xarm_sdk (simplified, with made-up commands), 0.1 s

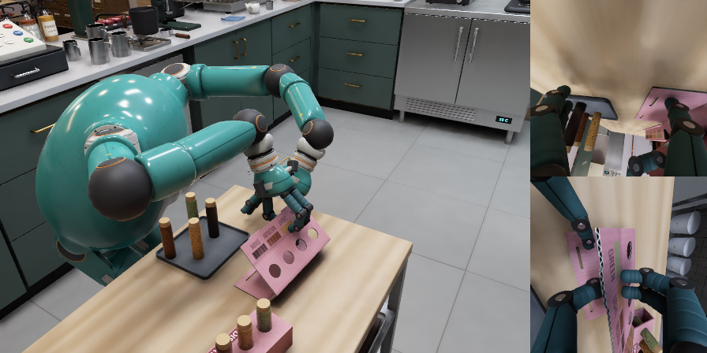R 485 -296 920, 39 -21 -90, 78 -44 44, 0, tips 0 -7 129, 12 10 129, -12 10 128. L 427 -204 866, -43 -48 -77, 82 -55 -12, 126, tips 0 75 145, 12 -74 147, -12 -74 147. Base. Camera 540 -1023 1491, -13 85 -52, 99 13 -3
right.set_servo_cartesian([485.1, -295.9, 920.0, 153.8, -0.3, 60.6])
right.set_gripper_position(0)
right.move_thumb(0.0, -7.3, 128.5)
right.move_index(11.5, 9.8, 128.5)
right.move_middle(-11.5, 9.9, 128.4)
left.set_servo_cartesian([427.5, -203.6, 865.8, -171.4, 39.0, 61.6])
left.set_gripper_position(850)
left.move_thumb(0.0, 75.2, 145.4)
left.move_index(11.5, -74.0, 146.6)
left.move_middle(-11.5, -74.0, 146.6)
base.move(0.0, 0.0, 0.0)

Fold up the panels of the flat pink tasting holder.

right.set_servo_cartesian([486.0, -297.7, 915.3, 154.5, -0.3, 60.6])
right.set_gripper_position(505)
right.move_thumb(0.0, -54.3, 149.5)
right.move_index(11.5, 55.8, 150.5)
right.move_middle(-11.5, 55.9, 150.4)
left.set_servo_cartesian([426.4, -201.4, 853.1, -166.5, 37.9, 64.7])
left.set_gripper_position(787)
left.move_thumb(0.0, 70.0, 147.4)
base.move(0.2, -0.1, 0.0)
